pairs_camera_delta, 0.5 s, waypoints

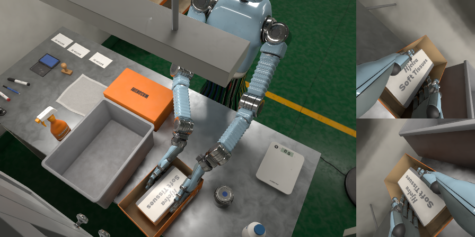R -22 269 1090, 47 86 -19, -77 51 38, 54, tips 57 141 61, 30 204 87, 4 218 91, -20 205 89, -45 173 80. L -34 260 1096, -89 -18 43, 16 -98 -10, 54, tips 57 -140 61, 29 -204 87, 5 -218 92, -20 -205 90, -44 -174 79. Camera 1188, 1 -52 -86

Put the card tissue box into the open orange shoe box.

R: position x=-2 y=-1 z=+1 rotation rx=+0.4 ry=-0.5 rz=+0.3 grip=-1 thumb thumb_x=+0 thumb_y=+0 thumb_z=+0 index index_x=-1 index_y=+0 index_z=+0 middle middle_x=+0 middle_y=+0 middle_z=+0 ring ring_x=+0 ring_y=+1 ring_z=-1 little little_x=+2 little_y=-1 little_z=+1 | L: position x=+1 y=+1 z=-2 rotation rx=-0.4 ry=+0.3 rz=-0.2 grip=-1 index index_x=+0 index_y=+0 index_z=+0 middle middle_x=+0 middle_y=+0 middle_z=+0 ring ring_x=+1 ring_y=-1 ring_z=-2 little little_x=+2 little_y=+2 little_z=+3
